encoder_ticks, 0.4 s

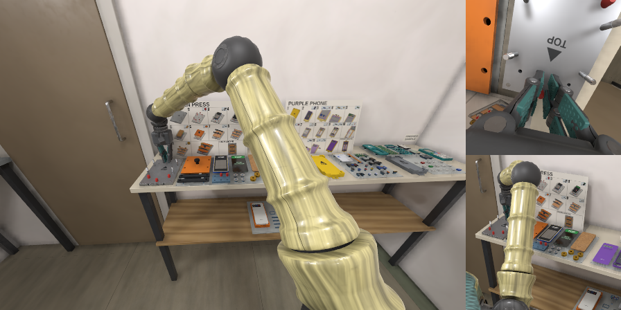R joints 135 10 20 75 -23 -65 49, 894 -170 35, 1 0 -100, 52 85 0, 11. Torso joints 408. Base. Head -35 28. Camera 125 -52 432, 72 -50 -48, -57 -82 0
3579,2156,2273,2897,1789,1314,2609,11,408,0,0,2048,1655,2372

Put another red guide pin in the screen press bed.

3575,2156,2272,2899,1789,1320,2609,7,408,0,0,2048,1655,2372
